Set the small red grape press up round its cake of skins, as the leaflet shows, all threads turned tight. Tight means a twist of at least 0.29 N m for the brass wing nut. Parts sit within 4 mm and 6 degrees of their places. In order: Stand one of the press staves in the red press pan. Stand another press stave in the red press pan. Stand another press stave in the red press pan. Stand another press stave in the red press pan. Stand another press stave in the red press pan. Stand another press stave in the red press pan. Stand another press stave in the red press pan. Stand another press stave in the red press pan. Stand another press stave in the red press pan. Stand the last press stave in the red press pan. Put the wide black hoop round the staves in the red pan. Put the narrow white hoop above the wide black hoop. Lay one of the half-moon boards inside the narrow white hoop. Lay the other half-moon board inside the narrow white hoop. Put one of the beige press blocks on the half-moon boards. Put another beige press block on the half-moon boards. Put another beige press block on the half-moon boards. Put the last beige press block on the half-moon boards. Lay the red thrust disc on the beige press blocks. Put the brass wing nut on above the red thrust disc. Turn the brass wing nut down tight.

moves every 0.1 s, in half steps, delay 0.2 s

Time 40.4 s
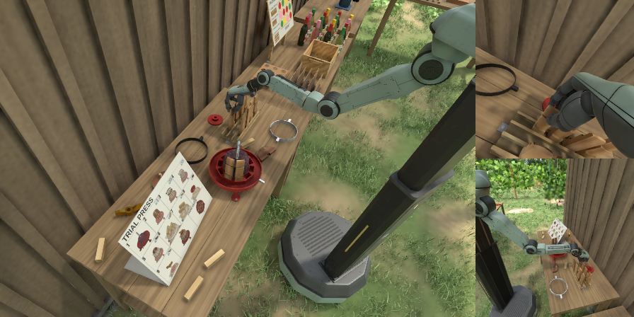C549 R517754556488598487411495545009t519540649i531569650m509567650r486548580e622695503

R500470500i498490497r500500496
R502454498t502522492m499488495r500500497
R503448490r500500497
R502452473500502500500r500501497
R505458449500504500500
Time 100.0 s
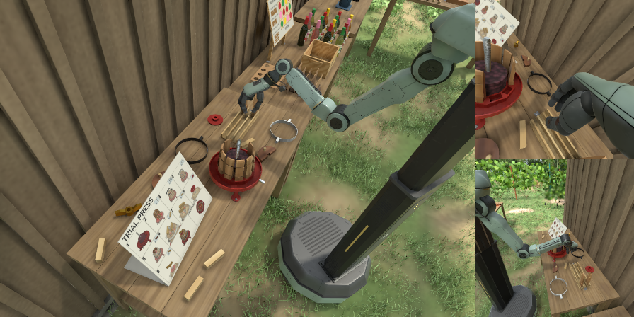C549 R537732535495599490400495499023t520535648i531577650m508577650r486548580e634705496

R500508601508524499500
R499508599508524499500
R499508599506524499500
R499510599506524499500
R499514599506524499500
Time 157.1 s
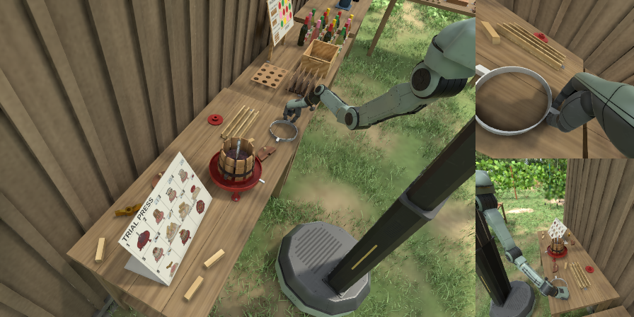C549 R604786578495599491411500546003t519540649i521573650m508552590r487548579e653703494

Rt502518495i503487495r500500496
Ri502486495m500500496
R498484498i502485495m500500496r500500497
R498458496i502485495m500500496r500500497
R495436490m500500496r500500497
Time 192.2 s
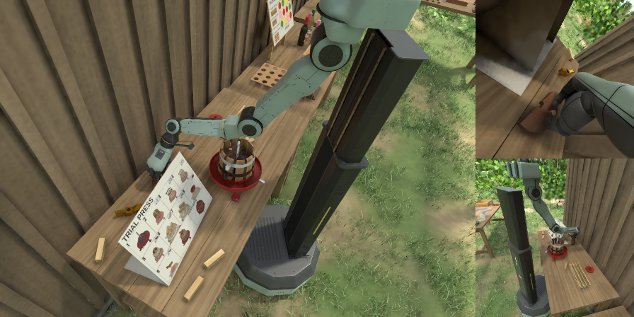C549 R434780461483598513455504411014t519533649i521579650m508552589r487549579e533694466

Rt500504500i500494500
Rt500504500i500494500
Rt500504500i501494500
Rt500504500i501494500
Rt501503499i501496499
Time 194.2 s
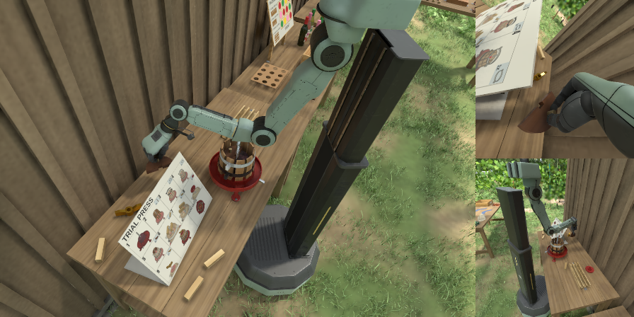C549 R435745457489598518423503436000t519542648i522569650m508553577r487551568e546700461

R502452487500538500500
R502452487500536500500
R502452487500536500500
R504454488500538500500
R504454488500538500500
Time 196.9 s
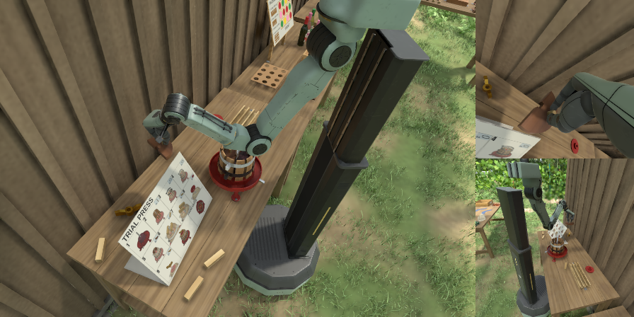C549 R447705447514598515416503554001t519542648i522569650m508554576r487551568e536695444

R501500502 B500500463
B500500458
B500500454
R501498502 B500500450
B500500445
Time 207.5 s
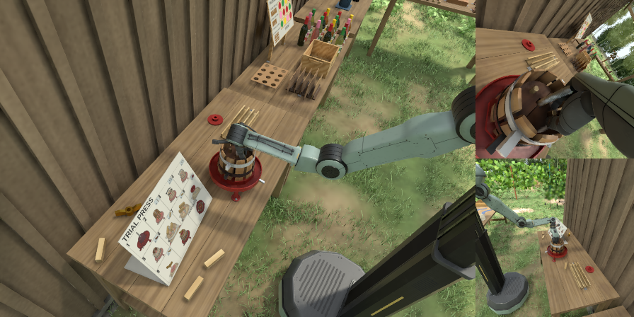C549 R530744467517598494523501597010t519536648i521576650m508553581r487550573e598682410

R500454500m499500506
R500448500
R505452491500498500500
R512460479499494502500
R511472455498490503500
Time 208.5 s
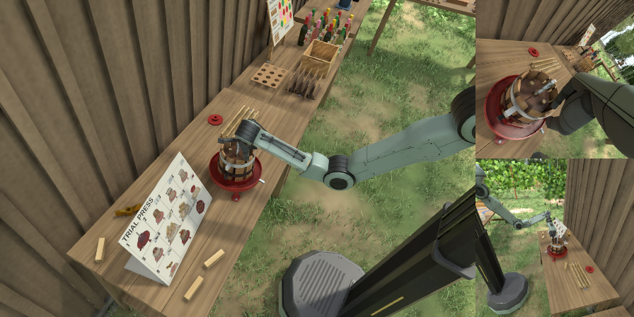C549 R531728452514599495510504599010t519536648i521577650m508552590r487549579e606689402

R470538403492474505500
R471538404491474507500
R470538405491474507500
R470540405491474507500
R470542405491474507500
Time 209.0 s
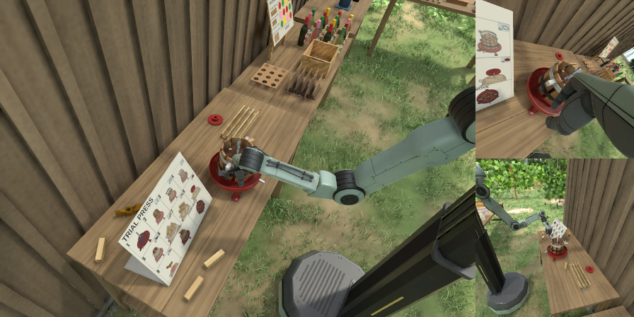C549 R523738421509599492481510598010t519536648i521576650m508552590r487549579e612694390

R469544407491476507500
R469542407490476505500
R468542406490476505500
R468544406490476505500
R468548409491476504500
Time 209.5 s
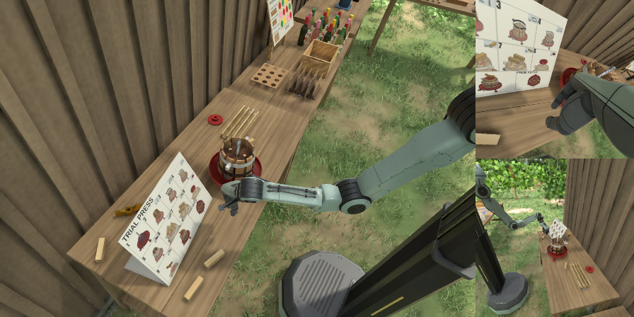C549 R516748397507599487460515590010t519536648i521577650m508552590r487549579e613695384

R471554415491476504500
R476558427492480505500
R482556448493486503500
R490550471496492502500
R496534488
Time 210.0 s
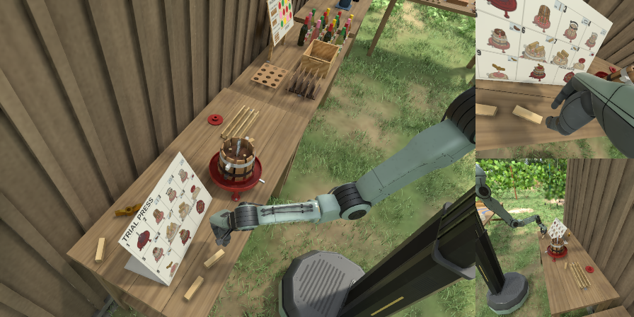C549 R508763372508598481441520578010t519536648i521577650m508552590r487549579e609692377

R499516497
hold
hold
hold
hold
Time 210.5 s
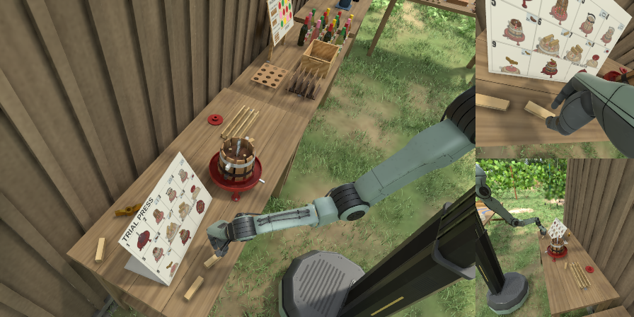C549 R507770367508598480438521575010t519536648i521577650m508552590r487549579e607690376

Rt500497500i499503500
Rt500493500i499507499
Rt500492500i499508499
Ri499506500
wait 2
R499508502
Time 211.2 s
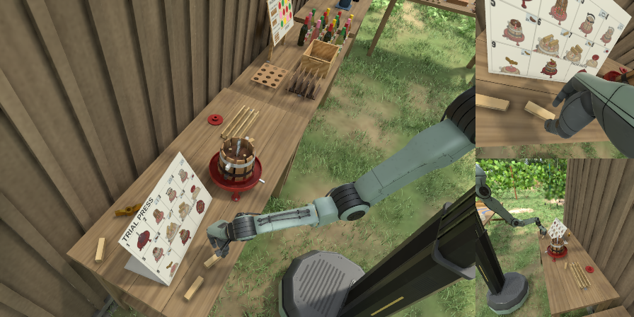C549 R507770368508598480438521575022t519528648i520585650m508552590r487549579e607691376

R499524502
R499536502
R497540501
R498536499
R500534500
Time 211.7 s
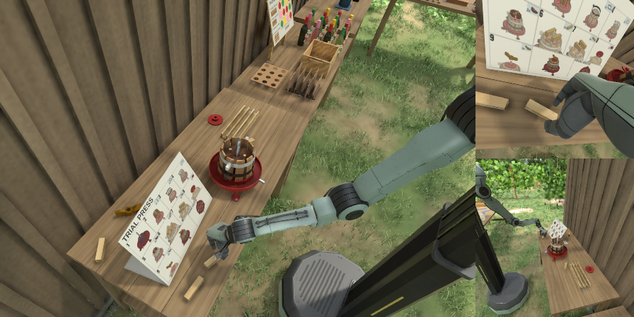C549 R507776368508598480438521575022t519527648i520585650m508552590r487549579e606689376

R500524500499500502500
hold
R502502501
hold
hold
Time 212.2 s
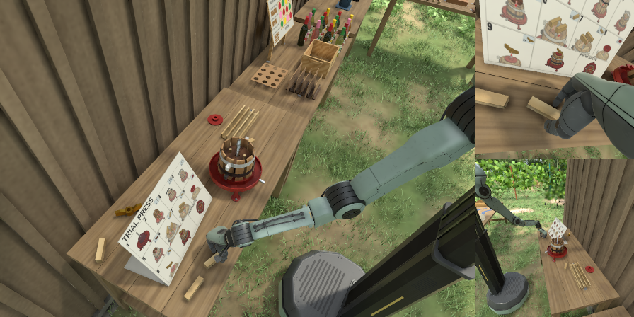C549 R507783368508598479437521575022t519527648i520585650m508552590r487549579e602687375

hold
Rt500504500i500496500
Rt500505500i500494500
Rt500505500
Rt500504500i501494500
Rt500504500i501494500
Ri501494500
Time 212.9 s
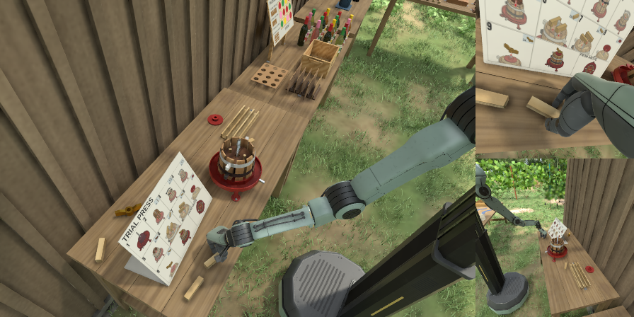C549 R507783368508598479438521575015t519532648i520580650m508552590r487549579e602687375

Rt500504500i500494500
Rt500499500i500498500
Rt501505499i501494498m500500499r500500499
Rt501511497i502489496m501500496r500500496
Rt501515496i502487495
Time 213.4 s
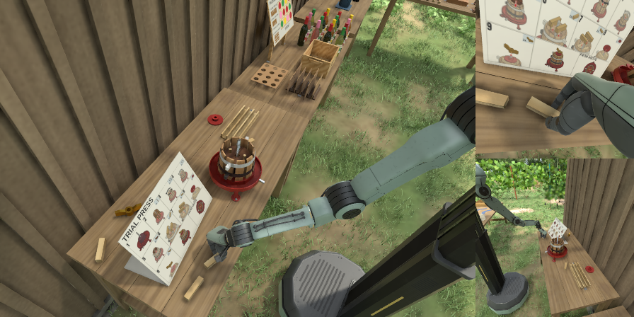C549 R507783368508598480438521575010t519534649i521574651m508552590r487549579e602687375

Rm500500496r500500496
R500488500i502487496m500500496r500500497
R500468500m500500496r500500497
R501454503m500500496r500501497
R503448507500502500500m500500496r500501497
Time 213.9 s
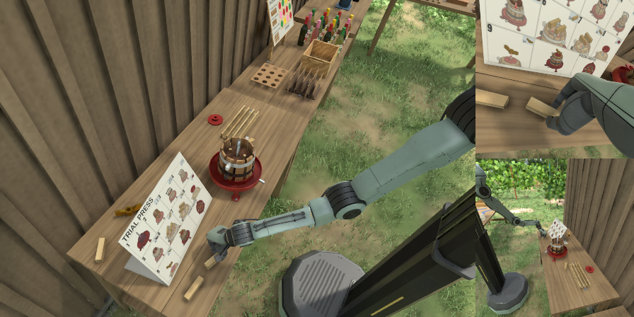C549 R507780368508598480438521575007t519536648i521573650m508553583r487549573e604688375

R506444522501508498500
R507440539500514500500t502513497m500500496r500501497
R512440558500522500500
R516440575501528498500
R517444585501532498500m500501498r500501498
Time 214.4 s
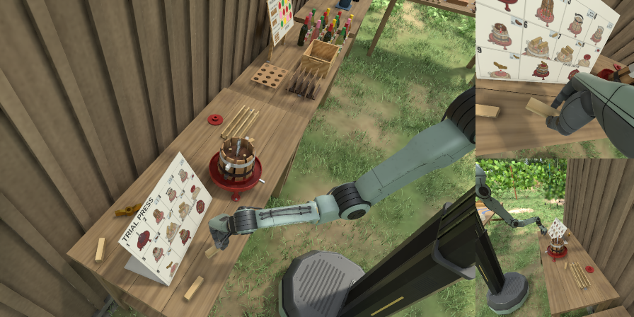C549 R508765374505598479444520580007t519537648i522573650m508553578r487550569e609692378

R517448589500532500500
R517450592503534499500
R519452593503534499500
R519452593503534499500
R519452593503536499500
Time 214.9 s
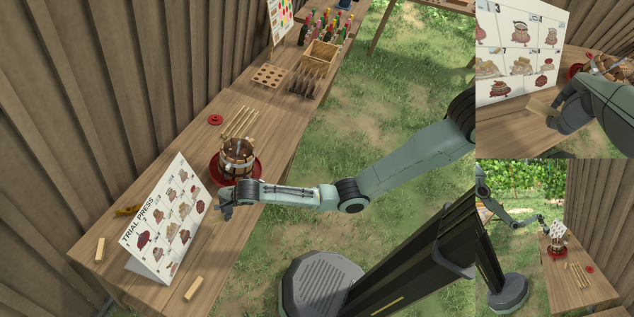C549 R512749400498598479474519594008t520537648i521573650m508554575r487551567e612694386

R517452592503536499500
R517454592501534498500
R517454592501534498500
R519454593504536498500
R519454593504536498500
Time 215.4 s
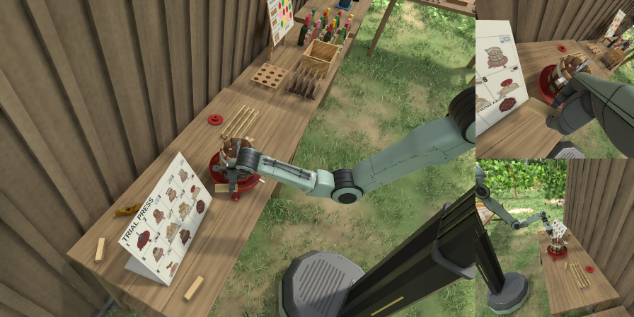C549 R517737424492598481503519598008t520537648i521573650m508554575r487551567e609692392

R519458593503534499500
R519464593503534499500
R520472591503532499500
R519484581501528498500
R515494565501524498500
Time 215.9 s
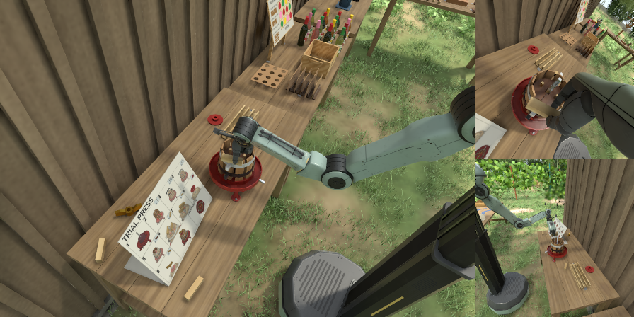C549 R521726450487598487536517592008t520537648i521573650m508554575r487551567e602686403

R509508543503516499500
R505522519
R501522503
R501512498
hold
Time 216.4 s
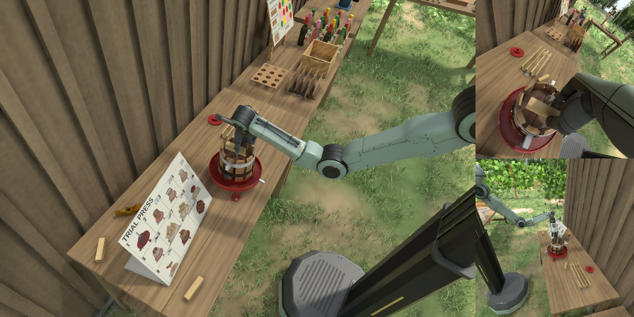C549 R524728463486598490549516585008t520537648i521573650m508554575r487551567e600682410

hold
hold
hold
R501506498501502503500
R501516498501504503500
R500526500
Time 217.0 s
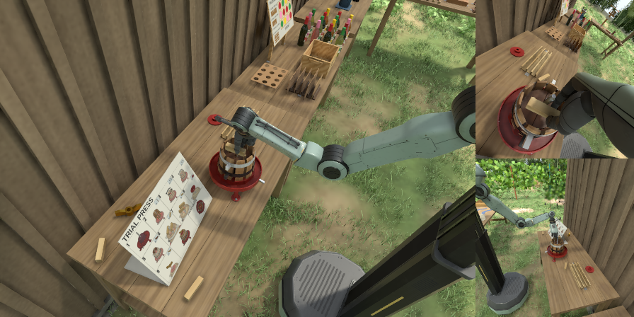C549 R524729463486598490549516586008t520537648i521573650m508554575r487551567e600683410

R500530500
R500532500
R500530500
R500528500
R500526500
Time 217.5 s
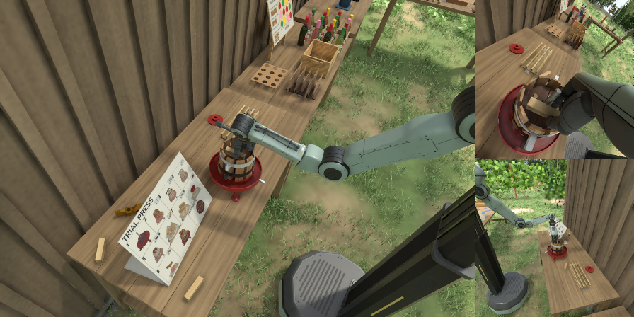C549 R524736463485598490551516585008t520537648i521573650m508554575r487551567e601684409

R500520500
R500512500
R500506500
hold
hold
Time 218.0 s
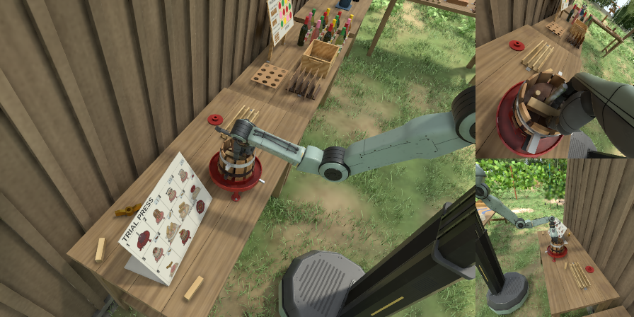C549 R524742463485598490550516585008t520537648i521573650m508554575r487551567e601684409

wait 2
Rt502507498i501493498
Rt500501500i500499500
Rt500499500i500501500
hold
Rt500499500i500501500
Rt500499500i500501500
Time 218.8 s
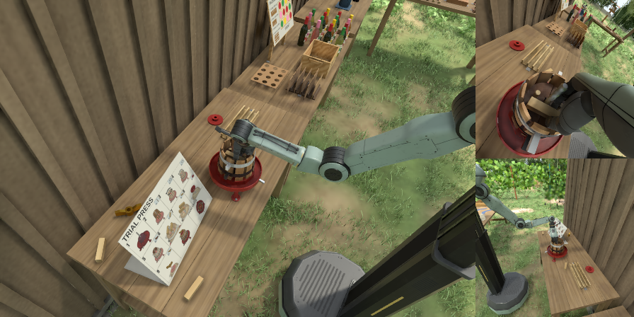C549 R524742463485598491550516585010t520535649i521574650m508554575r487551567e601684409

Rt500497500i500503500
hold
Ri500501500
hold
hold
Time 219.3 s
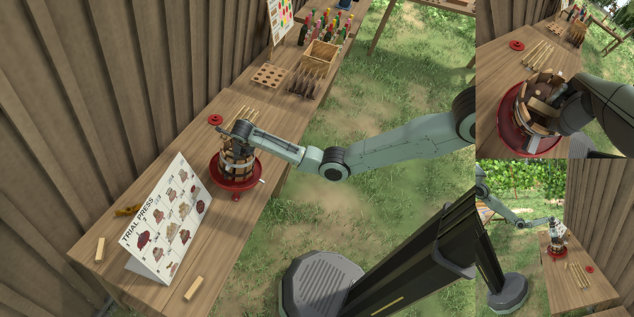C549 R524742463485598490550516585014t520533648i521577650m508554575r487551567e601684409

hold
R501490498
R500472500
R500458500t500501500i499502500m500499504r500499504
R503452499m500499507r500499506
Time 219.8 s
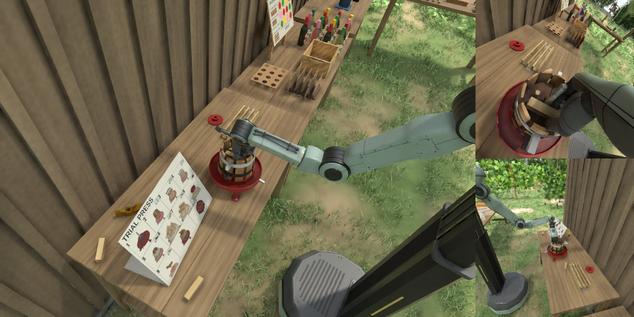C549 R524741462485598490551516585014t519532648i521577650m508554575r487551567e602684409

R505448496500498500500m500500507r500499507
R506442490500492500500m500500504r500499507
R504442481500484500500m500500503r500499506
R496446476500476500500m500500503r500499505
R483452474498470499500
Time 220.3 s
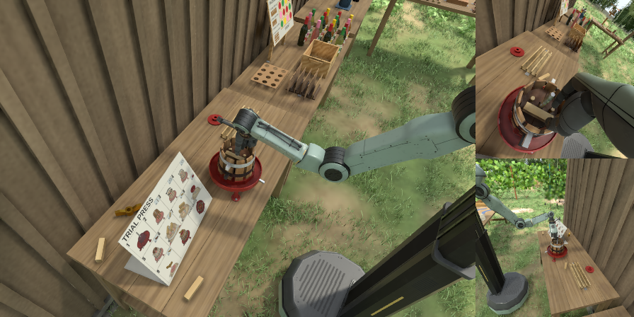C549 R525727461484598490548516586014t520533648i521579650m508553582r487550575e602685409

R476456474498466499500m500500503r500499501
R473462475498466499500
R472470476498470499500m499500503
R475476480499474502500m499500503
R480482486499480502500
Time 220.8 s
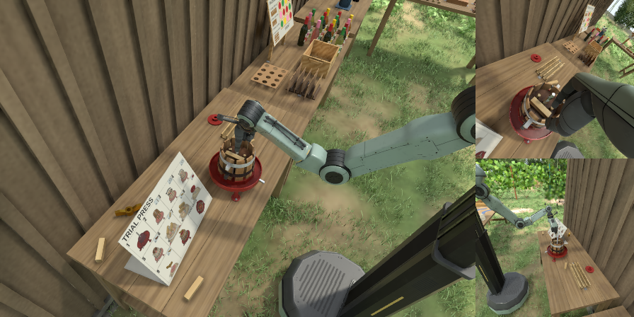C549 R521714454488598486522517596014t520533648i521579650m508552587r487548580e601685407

R489488491500490500500
R497494498500496500500
R500500500
hold
hold
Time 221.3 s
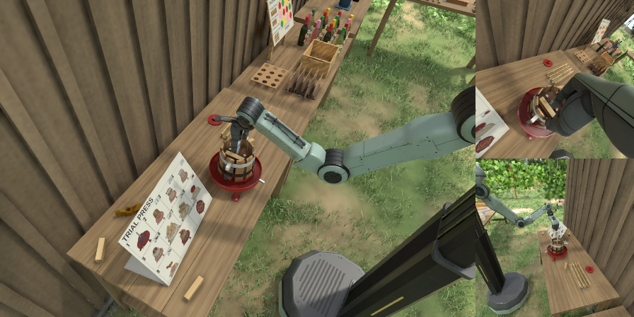C549 R517710450491598484507517598014t520533648i521579650m508552589r487548580e599683406

hold
B501500502
B504500507
B509500516
B514500524
R496502500 B518500532
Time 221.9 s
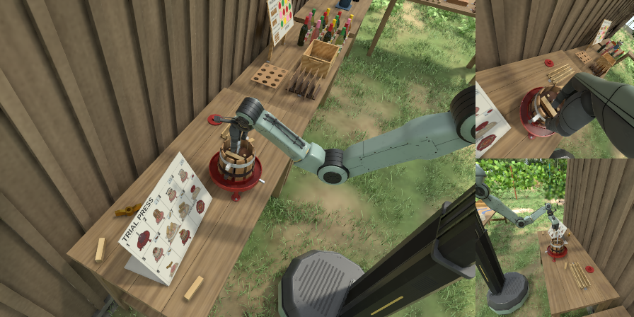C549 R515710449491598483505517598014t520533648i521579650m508552589r487548580e599684406

B521501539
R497502498 B525501545
B528501549
B531502555
R498500499 B533502560
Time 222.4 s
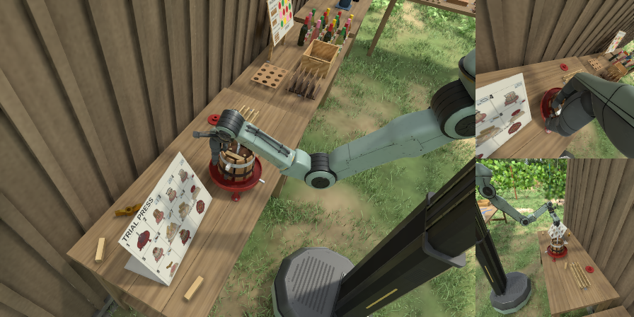C549 R493710427494598482489517598014t520533648i521579650m508552589r487548580e582683399

B534502561
B535502562
B536502564
B536502564
B535502563
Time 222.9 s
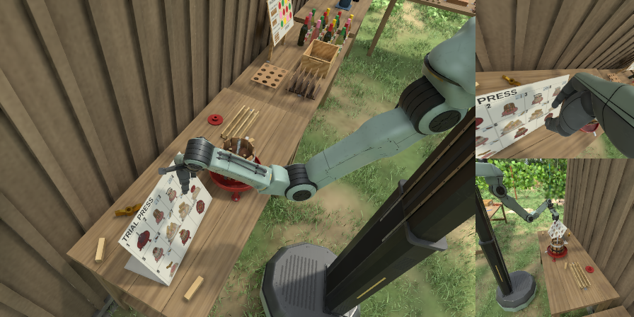C549 R471710394498598481468517593014t520533648i521579650m508552589r487548580e566683387

B534502560
B532502557
B529502553
B526502547
R503498501 B523501540
